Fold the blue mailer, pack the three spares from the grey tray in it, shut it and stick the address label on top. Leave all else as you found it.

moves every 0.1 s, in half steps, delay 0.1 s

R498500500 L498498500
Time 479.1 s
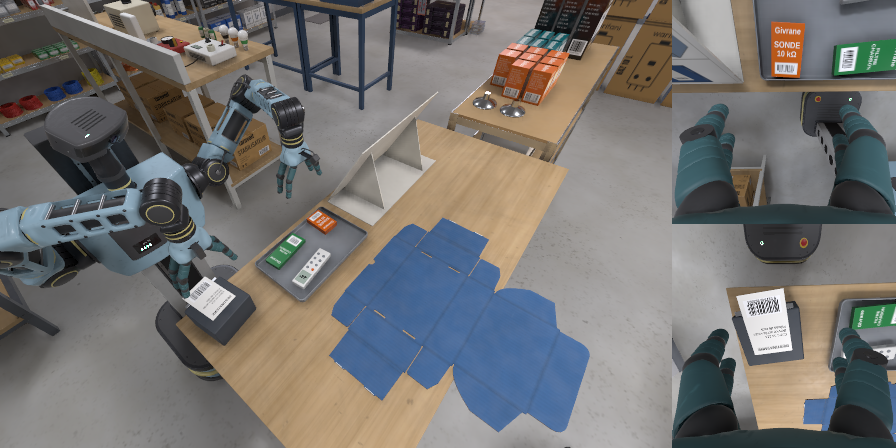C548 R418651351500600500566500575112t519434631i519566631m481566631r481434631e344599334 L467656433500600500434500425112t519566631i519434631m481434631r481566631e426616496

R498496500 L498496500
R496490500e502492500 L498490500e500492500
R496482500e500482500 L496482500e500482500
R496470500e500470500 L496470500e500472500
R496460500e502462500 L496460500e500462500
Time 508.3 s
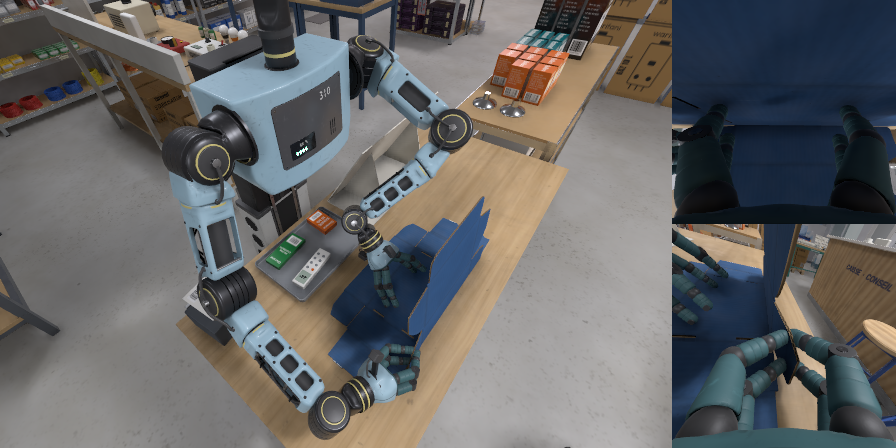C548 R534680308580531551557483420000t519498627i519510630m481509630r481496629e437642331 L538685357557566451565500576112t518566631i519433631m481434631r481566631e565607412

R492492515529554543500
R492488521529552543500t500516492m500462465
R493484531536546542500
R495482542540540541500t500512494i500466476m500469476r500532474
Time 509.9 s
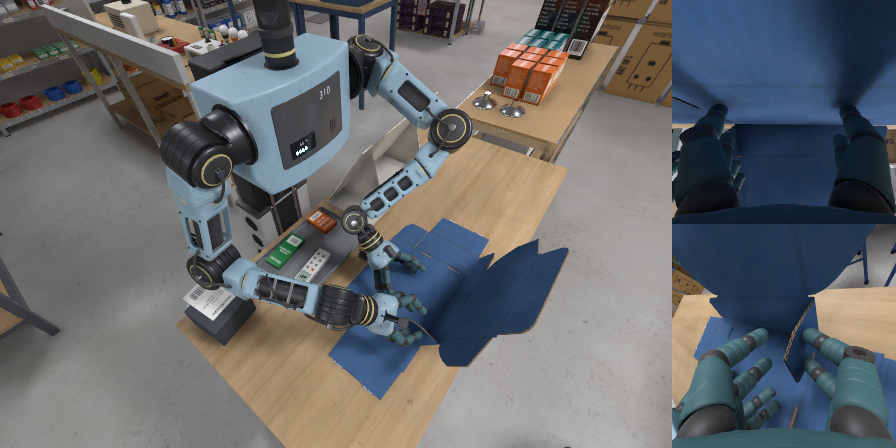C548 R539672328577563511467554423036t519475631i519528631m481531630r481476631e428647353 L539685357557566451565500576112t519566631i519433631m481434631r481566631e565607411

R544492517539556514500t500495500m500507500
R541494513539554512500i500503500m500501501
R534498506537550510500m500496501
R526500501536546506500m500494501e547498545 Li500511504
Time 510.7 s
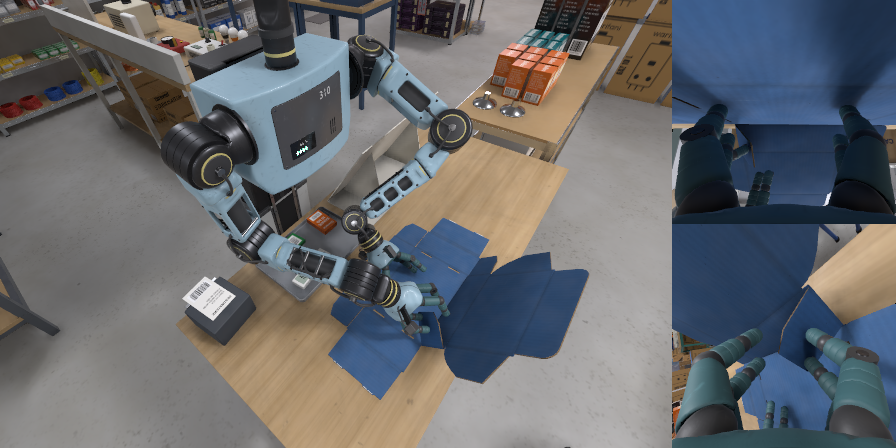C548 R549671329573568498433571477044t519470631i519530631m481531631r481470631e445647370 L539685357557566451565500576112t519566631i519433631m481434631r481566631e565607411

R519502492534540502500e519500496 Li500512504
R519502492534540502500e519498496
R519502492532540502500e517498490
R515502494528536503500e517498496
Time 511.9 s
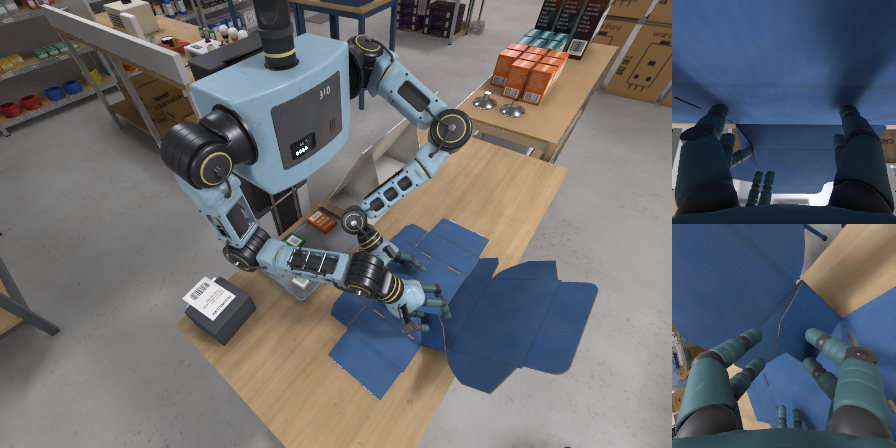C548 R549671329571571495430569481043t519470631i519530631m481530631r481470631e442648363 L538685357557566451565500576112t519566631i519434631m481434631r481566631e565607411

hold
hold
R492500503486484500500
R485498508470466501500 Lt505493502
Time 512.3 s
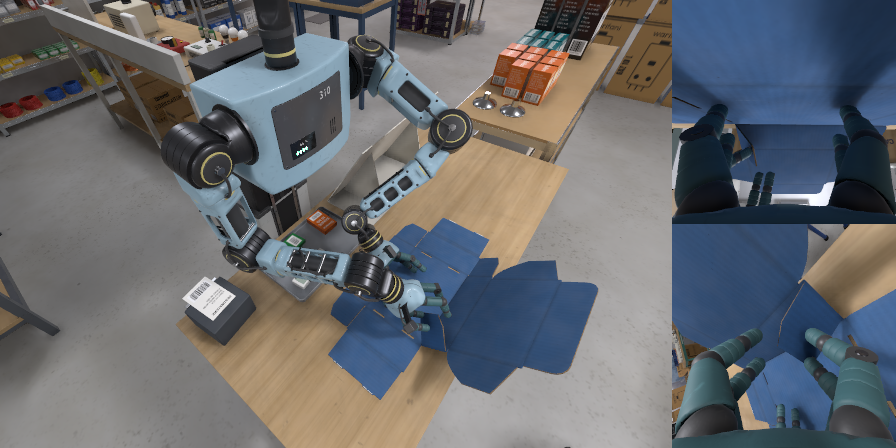C548 R549671329571570496430569478043t519470631i519530631m481531631r481470631e442648363 L538685357557566451565500576112t519566631i519433631m481434631r481566631e565607411

R479498512458454501500
R476496513453448503500t500504500i500496500m500496500r500504500 Li500513504
R472496513453446503500m500495500
R467494510453444503500i500496500r500504500e445488434 L504518502t503490501i500513501m500506500r500494500
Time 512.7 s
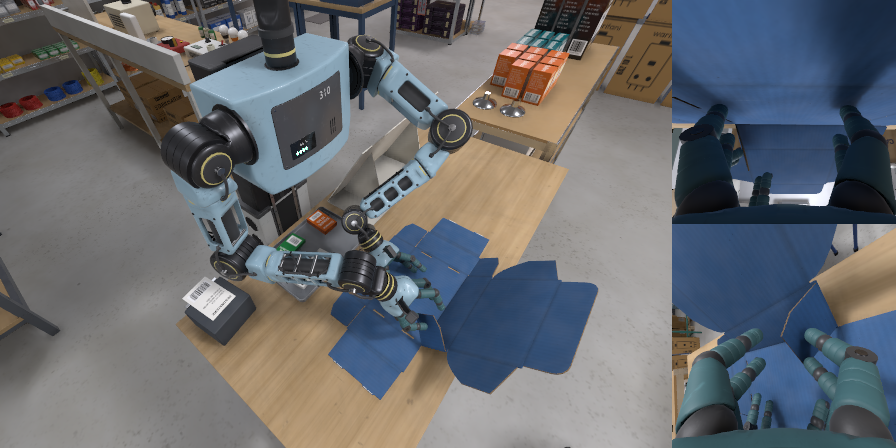C548 R545670331571570497440558445039t519473631i519528631m481529631r481472631e435648356 L538685357557566451565500576112t519566631i519433631m481434631r481566631e565607412

R448490500456444499500t500502499i500496499m500496499r500504499 L502500502t501486501i500514501m500512500r500488500
R425486488460444496500t500507498i500489497m500489497r500511497 L502480502t500486501i500514501m500512500r500488500
R402480477467442492500t500508498i500488497m500488497r500512497 L500460502t500485502i500516502m500511500r500489500
R390478472473446493500t500508498i500488497m500489497r500512497 L500444500t500487500i500513500m500511499r500489499
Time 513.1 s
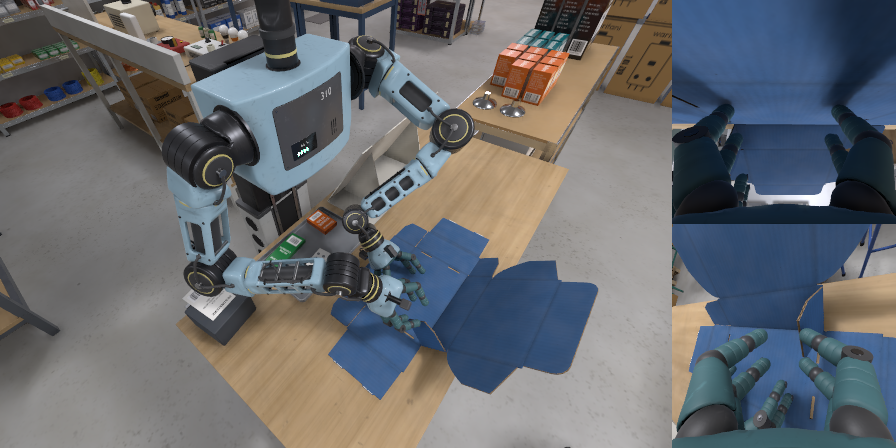C548 R534668330572569503462542418024t519479629i519519629m481520629r481481629e420643344 L539683357557567452565500576092t519553631i519445631m481446631r481554631e566606412

R416480479481460494500t500496502i500506502m500505502r500494502 L498436502t500489500i500512500m500511500r500489500
L500440504t500489500i500512500m500511500r500489500e514466500
R482494498 L502456502t500488500i500512500m500512500r500488500
Lt500499500i500501500m500501500r500499500
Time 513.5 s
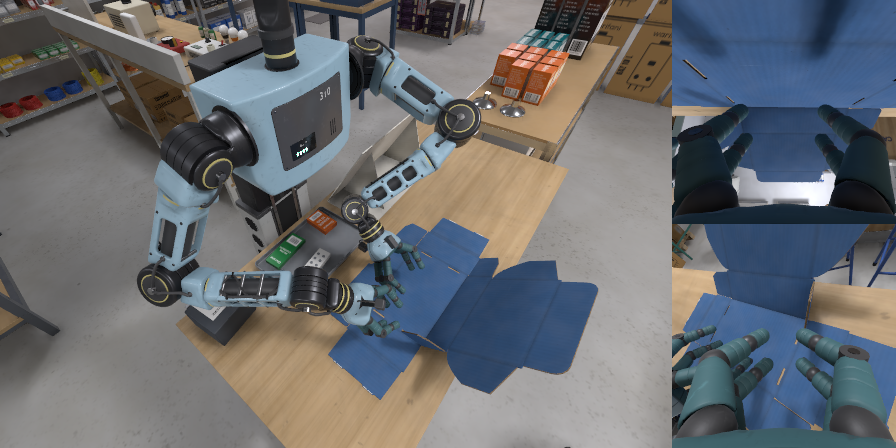C548 R524666327573568509478536409031t519476631i519523631m481524631r481477631e409636336 L539674357557567452565500576065t519539631i519458631m481458631r481542631e568601412

Rt500499500 Lt500486498i500521497m500521497r500479497
Lt500497500i500505500m500505500r500495500
Li500504500r500496500
hold
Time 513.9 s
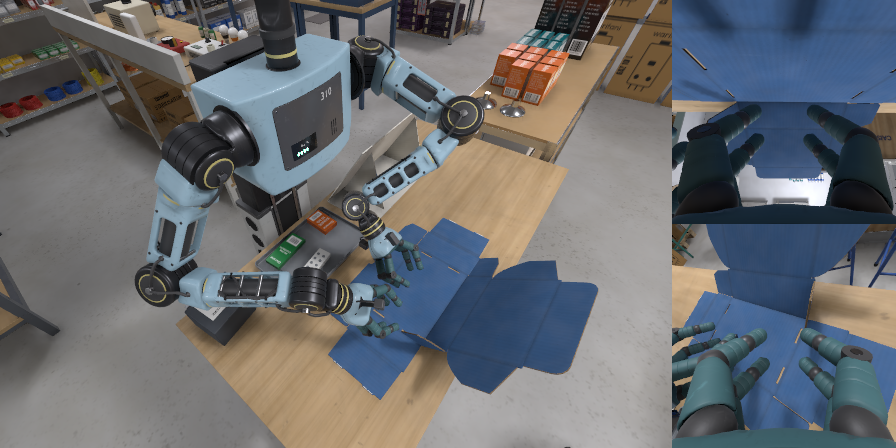C548 R524666327573568510479536409034t519475631i519525631m481525631r481475631e409636336 L539672357557567452565500576049t519533631i519468631m481468631r481532631e568600412

hold
hold
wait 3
R483498504483472488500t500505500i500495500m500495500r500505500 L525504509520500522500
R469496507464444476500 L551508516537500544500
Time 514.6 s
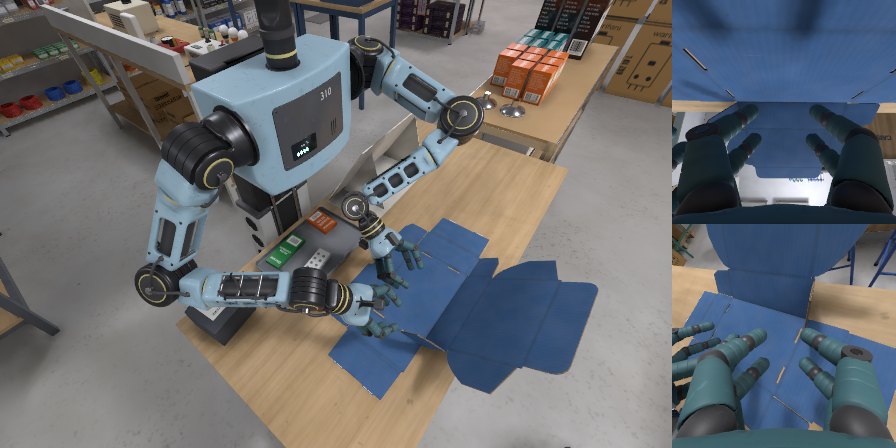C548 R523666327573568510479536409034t519475631i519525631m481525631r481475631e408635336 L539673357557567452565500576052t519534631i519466631m481466631r481534631e569599413

R457494507451424468500t500505500i500495500m500495500r500505500 L570510518552500560500
R453494507446418464500t500505500i500495500m500495500r500505500 L574510518555500568500
R453494505444416462500t500505500i500495500m500495500r500505500 L579512517556500573500
R451494505444414462500t500503499i500495499m500495499r500505499e475430451 L577516515554500572500
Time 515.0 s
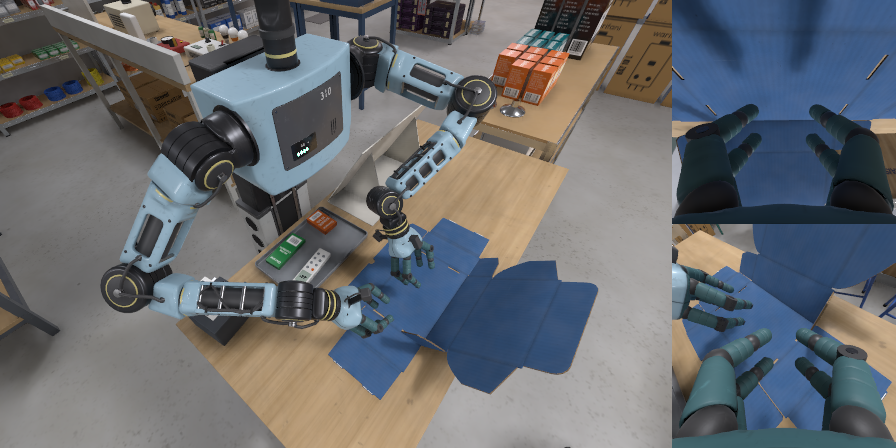C548 R517665329577559524522511403021t519481631i519519631m481519631r481481631e399620324 L549676361533591476565497576052t519534631i519466631m481466631r481534631e579591426

R453496503444414462500t500512496i500481493m500481493r500519493e487460476 L564526507542500559500
R453498505444412462500t500505499i500493498m500493498r500507498e492486495 L548540501526500541500
R455502505444412462500t500510496i500485494m500485494r500515494 L530552497513500524500
R453506507444412462500t500494502i500509503m500508503r500492503 L521558496
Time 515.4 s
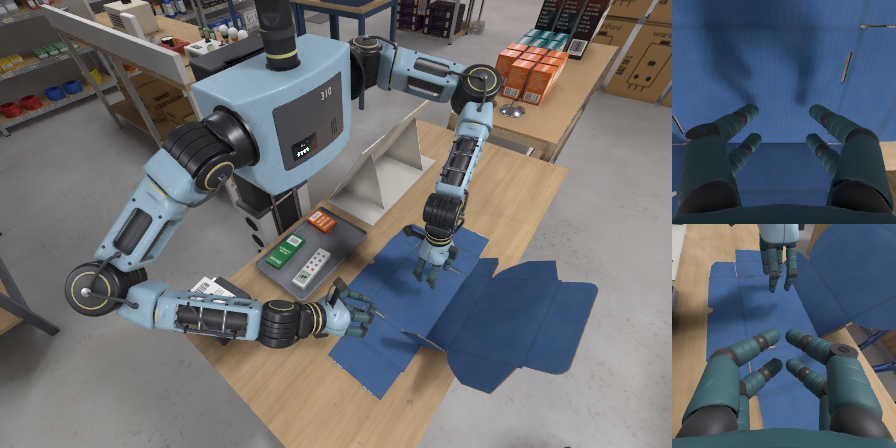C548 R509665330573555542562474426001t519490629i519507628m481508628r481493628e397615321 L559681362503600498565499576052t519534631i519466631m481466631r481534631e579593428

R455510509446412462500t500494502 L512550497
R455514509446410462500i500510504 L506540501
R455520509444410462500m500505502 L502524500
R457526507444410464500
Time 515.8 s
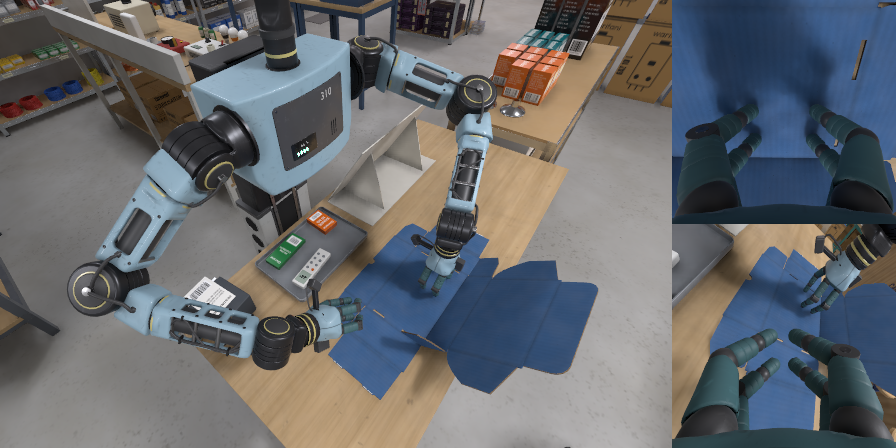C548 R502666331560556557578443474013t519485631i519514631m481514630r481486630e398616321 L561688362500600500565500576052t519534631i519466631m481466631r481534631e578596426

R459530506444412464500
R461532508444412464500
R459536508444412464500
R463540510445416466500 Lt500499500
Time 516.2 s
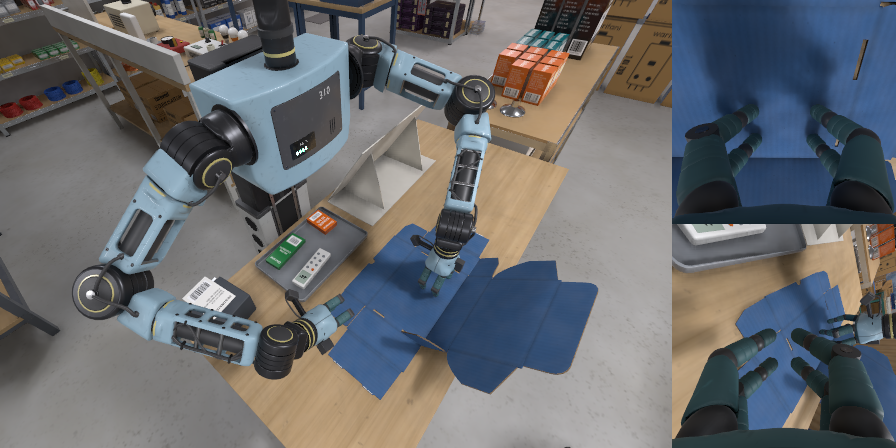C548 R494671332543564563562428531014t519485631i519515631m481516631r481485631e400617319 L561688361500600500565500576053t519535631i519466631m481467631r481535631e577596426

R475552511458434475500
R490558515471456485500
R499548512485476492500
Lt499498501i500499501m500498501r500499501
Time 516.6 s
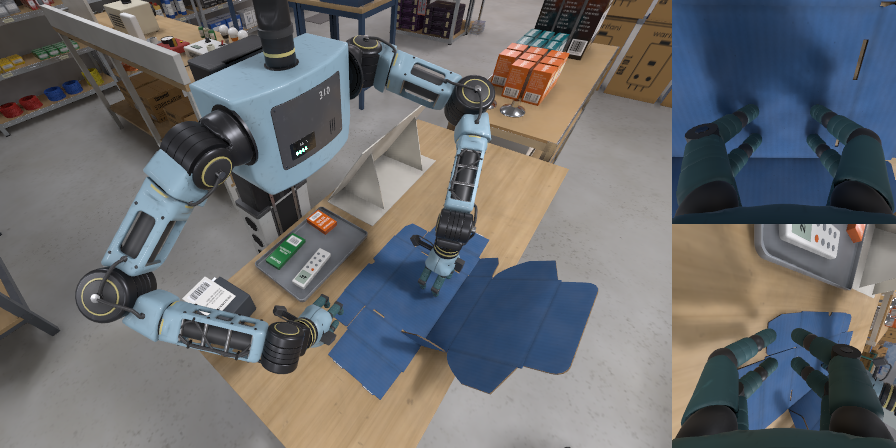C548 R490680334531573561535432564014t519485631i519515631m481516631r481485631e403619319 L561688361500600500565500576053t519535631i519466631m481466631r481535631e577596426

hold
hold
hold
Lr500499500
R502500500
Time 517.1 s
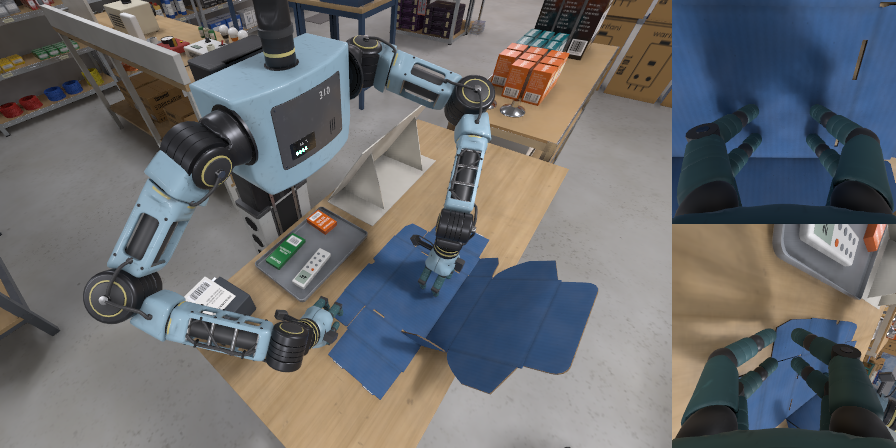C548 R490682335530574560532433566014t519485631i519515631m481516631r481485631e403620319 L561688361500600500565500576052t519535631i519466631m481466631r481534631e577596426

hold
hold
R504500498
hold
Lt499498500
Lm500498500
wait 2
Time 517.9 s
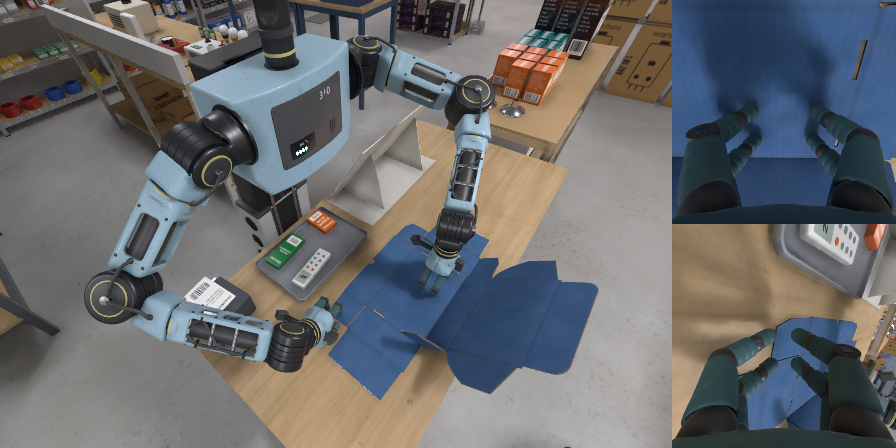C548 R490682334530574560533433566014t519485631i519515631m481516631r481485631e403620319 L561688362500600500565500576052t518534631i519466631m481466631r481534631e577596426

R504510502 L502520502t500498500
R505518507 L502522502
R507526509 L502524502
R509528511500502500500
R515520514 Lm500498501
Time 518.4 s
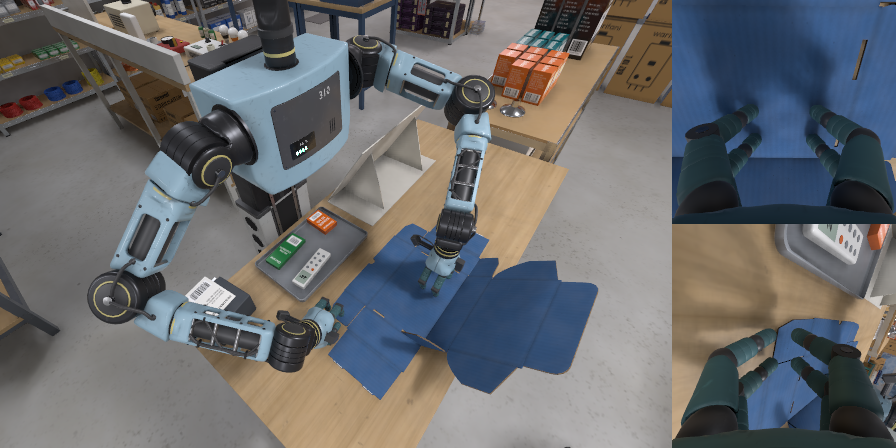C548 R491685335530574560532433566014t519485631i519515631m481516631r481485631e404622320 L561688362500600500565500576052t518534631i519466631m481466631r481534631e577596426

R516512516
R515504514 Lr500499501
R509502507498500498500
R507500507495498487500r500499501 Li500499501
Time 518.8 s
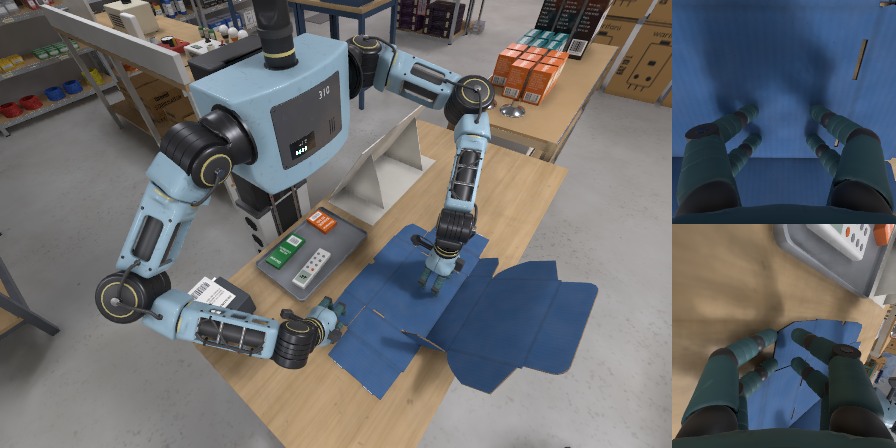C548 R492687337531574560533433566014t519485631i519515631m481516631r481485630e405623321 L561688361500600500565500576052t518535631i519466631m481466631r481534631e577596426

R503498508488496477500t500499501 Lt500497501
R501496508484498466500t500498501 Lm500497501
R499494510482500462500
R499494510480504460500r500504500
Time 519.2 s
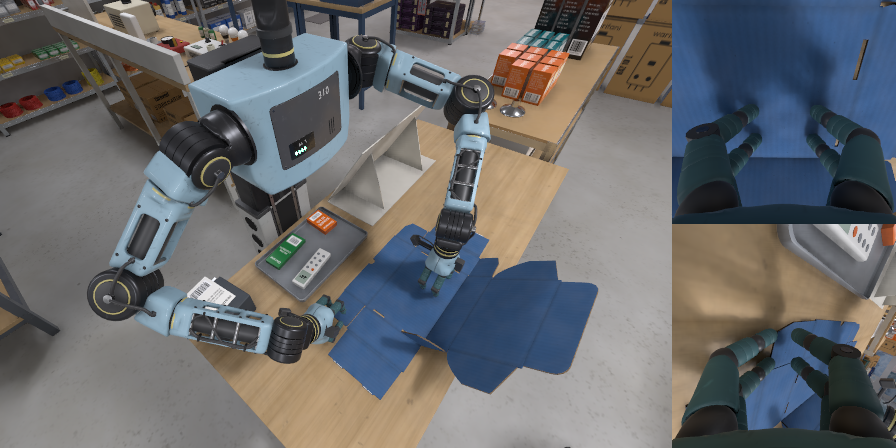C548 R492686338540573555524434571013t519486631i519515631m481516631r481480632e399620323 L561688361500600500565500576052t518535631i519466631m481466631r481534631e577596426

R501496510480508462500r500506499 Lm500497500
R501496512480510462500t500497501r500508499 Lt500497500
R503498510482510464500r500509498 Lr500498500
R503498508487508472500t500496501r500510497
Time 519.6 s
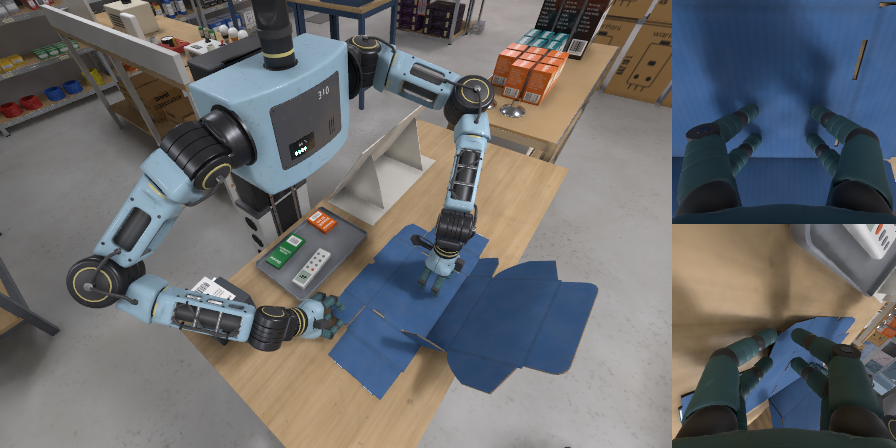C548 R491685339557569545514438577013t519486631i519515631m481516631r481479633e391616328 L561688361500600500565500576052t518534631i519466631m481466631r481534631e577596426

Rr500511497
Rr500511497 Li500498501m500497501
R506502505r500511497
Rr500512497
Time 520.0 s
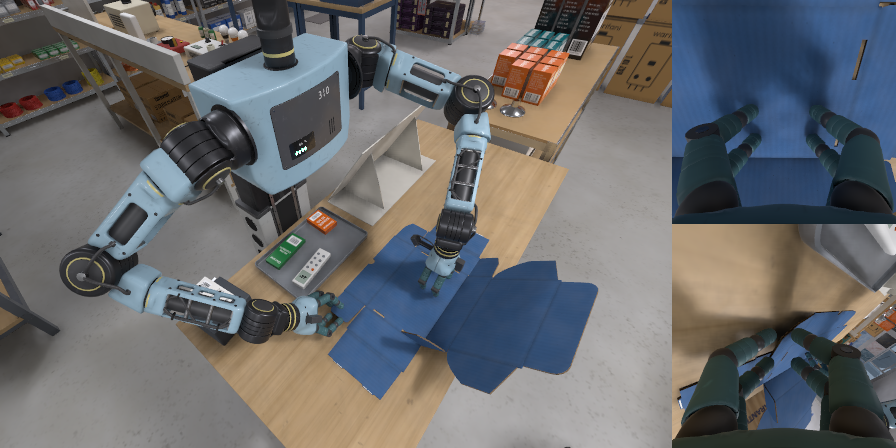C548 R491684339565565540511441580014t519485631i519515631m481516631r481481632e389615331 L561688362500600500565500576052t518534631i519466631m481466631r481534631e577596426

R506502505500498500500r500512496
Rr500512496
R506502505502498502500r500513496 Li500499501
R504498498507494513500t500497501
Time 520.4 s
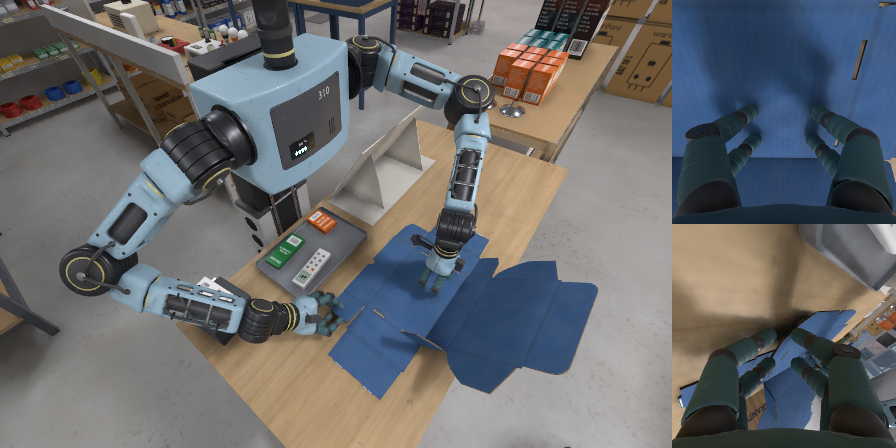C548 R492684339565565539511441580014t519485631i519515631m481516631r481483631e389615331 L561688362500600500565500576052t518534631i519466631m481466631r481534631e578596426

R503496492513492524500
R502492486519490532500
R500490482520490536500r500509497
R498488480522490539500t500501500r500502500
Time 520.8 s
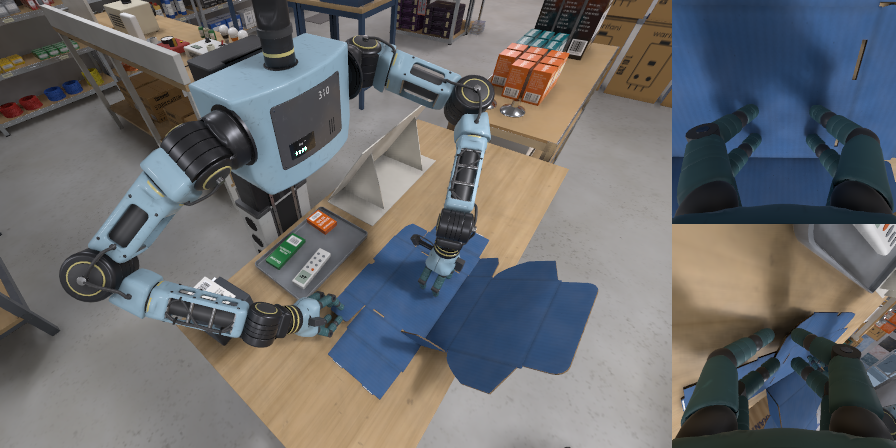C548 R491684338555569546515437576017t519482632i519515631m481516631r481492629e393615325 L561688362500600500565500576052t518534631i519466631m481466631r481534631e578596426

R498490480522492541500t500502499r500494502 Lr500499501
R502492480520494540500r500491503
R504496484518496538500
R505498489513498528500t500501500 Lm500497500
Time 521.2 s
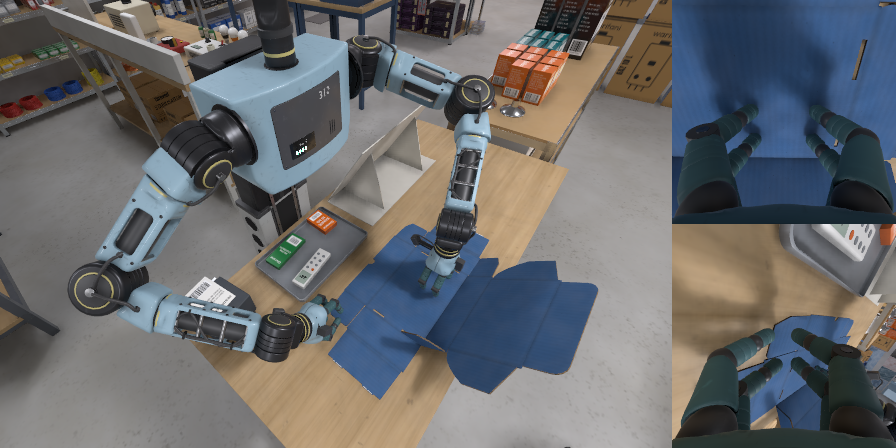C548 R490682335538573556527433569015t519484631i519515631m481516631r481488630e400618319 L561688362500600500565500576052t518534631i519466631m481466631r481534631e578596426

R505500494508500517500 Li500499500
hold
hold
hold
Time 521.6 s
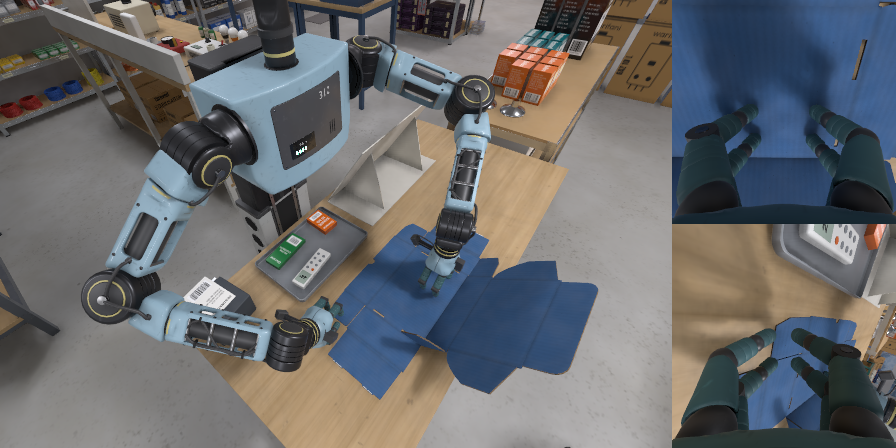C548 R490682334530574560533433566015t519484631i519515631m481516631r481485631e403619318 L561688362501600500565500576052t518534631i519465631m481465631r481534631e577596426

Lr500500501
Li500500501
R502500498 Lm500498501
R504506500
R506514505
R507524507
R507528509 Lt500498501
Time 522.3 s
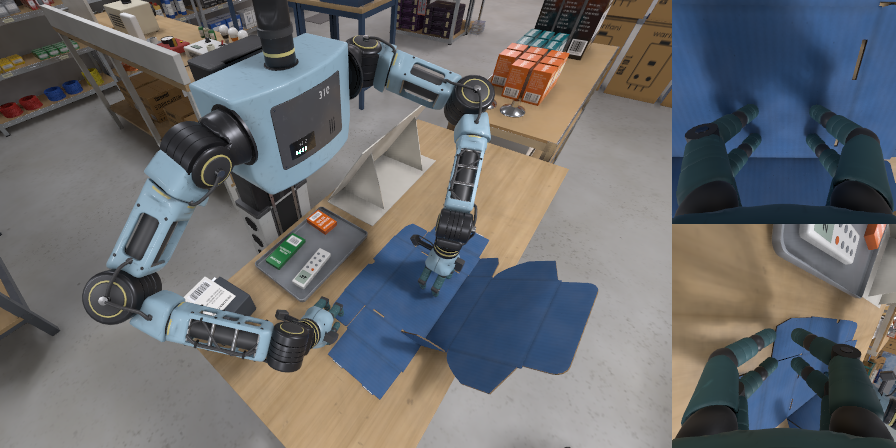C548 R491683335530574560533433566014t519484631i519515631m481516631r481485631e404620319 L561688362501600500565500576052t519534631i519466631m481466631r481534631e577596426

R509526509
R511516511
R515508512
R515504514
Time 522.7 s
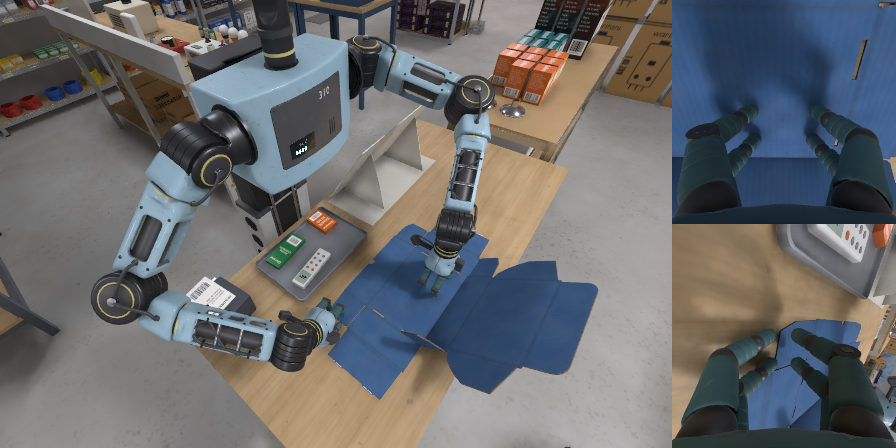C548 R492686336530574560533433566014t519485631i519515631m481516631r481485631e405622320 L561688362501600500565499576052t519534631i519466631m481466631r481534631e577596426

R513504511 Lt500498500r500499500
R511502509t500498500r500499500 Lr500500499
R509502509497500494500
R505500511492498481500r500499501 Lr500499500
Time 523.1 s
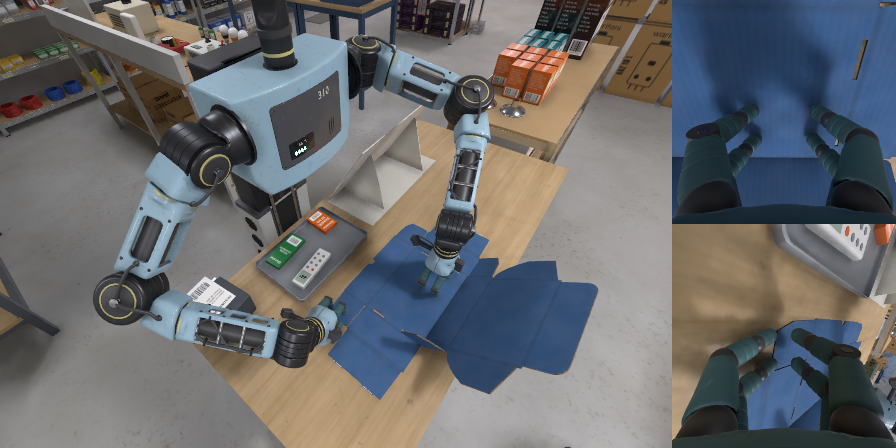C548 R492686337531574559533433567014t519485631i519515631m481516631r481484631e405622320 L561688361500600500565500576052t519535631i519467631m481467631r481535631e577596426

R503498510487498470500t500499501
R501496510484498464500r500501501
R501496510482500462500r500503500 Lt501497500
R501496510480504460500t500498501r500506499 Li500498501m500496500
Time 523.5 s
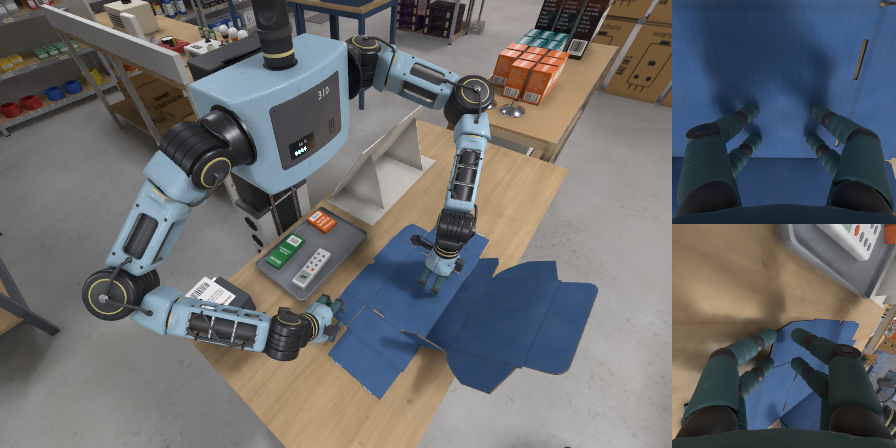C548 R492686338542573554523434572013t519486631i519515631m481516631r481479632e398618322 L561688361500600500565500576052t519535631i519466631m481466631r481534631e577596426

R503496512480508460500t500497501r500508498 Lt500496500
R503496512480510460500r500510498
R503498512483510468500t500496501r500511498
Rr500512497
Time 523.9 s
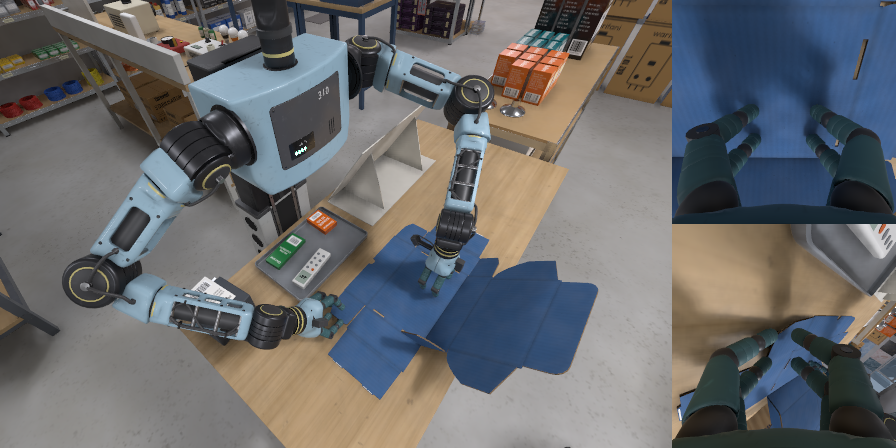C548 R492685339559568543513439578013t519486631i519515631m481516631r481478633e391614327 L561688361500600500566500576052t519535631i519466631m481465631r481534631e578596426

R505500507495502489500t500496501r500513497 Lm500498501
R506502505498500496500r500514496 Lm500499501
Rr500514496 Li500498501
Rr500515496
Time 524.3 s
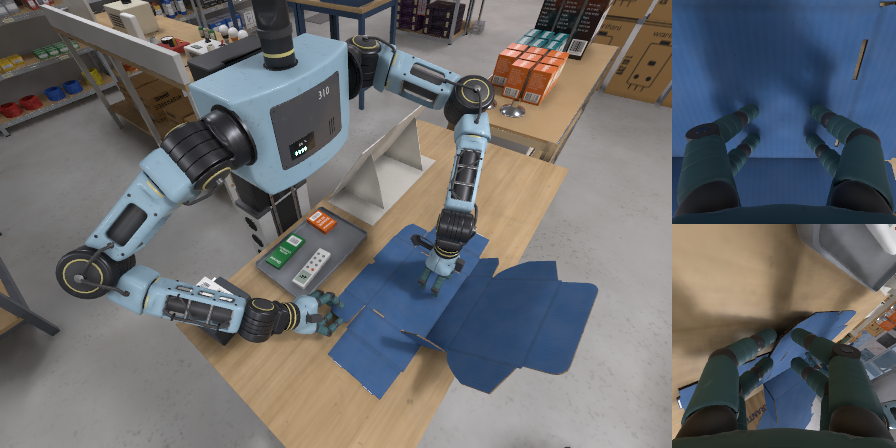C548 R492684339565565539511441580014t519485631i519515631m481516631r481480632e389614329 L561688361500600500566500576052t519535631i519466631m481464631r481534631e578596426

Rr500515496 Lm500500501r500500501
hold
Rr500515495
Rt500496501
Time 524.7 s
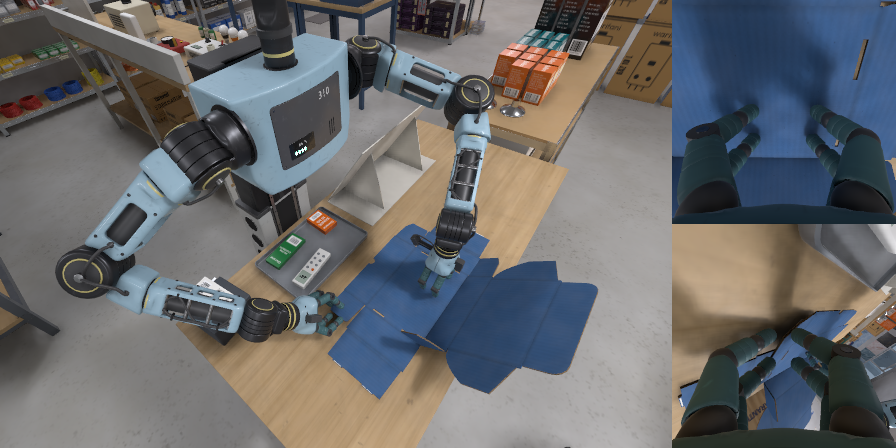C548 R492684339565565539511441580014t519485631i519515631m481516631r481483632e389614329 L561688361500600500566500575052t519535631i519466631m481465631r481534631e578596427

R507504509500504500500 L502524502500498500500m500501500
R509504511500518500500 Lt500495501i500497501
R511504513500530500500
R512502515500540498500
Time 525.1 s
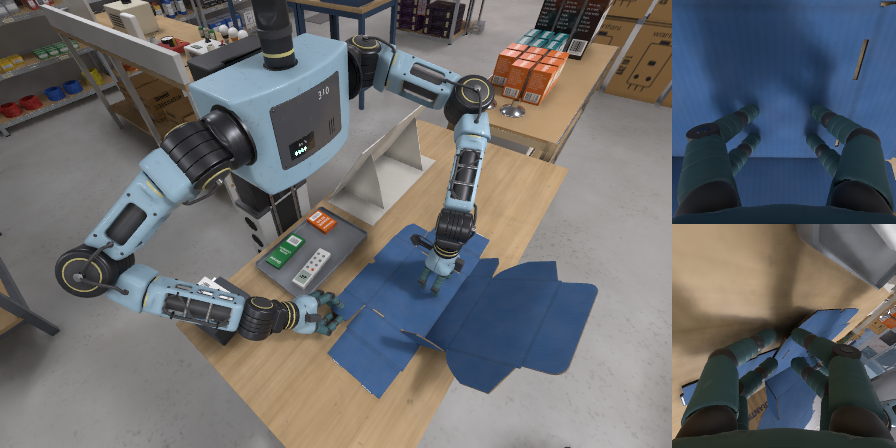C548 R492684339567565535516442580015t518484631i519515631m481516631r481486631e388613331 L561688361500600500566500575052t519535631i519467631m481465631r481534631e577596426

R512502515500544498500
R514502516502548498500 Lm500501500
R515502514502550500500r500509497 Li500496501
R513502507506556503500 Lt500494500
